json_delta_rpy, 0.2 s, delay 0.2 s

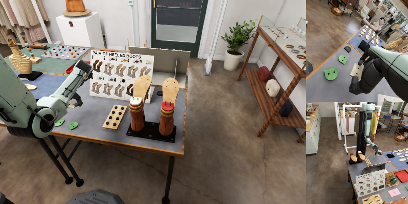R 432 181 93, 0 1 -100, -12 99 1, 28, tips 22 24 129, 22 89 131, 8 54 76, -13 51 68. Base. Camera -103 -450 714, 73 21 -65, 29 -96 1

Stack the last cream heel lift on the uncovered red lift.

{"arm": {"position": {"x": 1.2, "y": -21.7, "z": 13.5}, "rotation": {"roll": 0.1, "pitch": 0.0, "yaw": -8.2}, "grip": 0.11}}
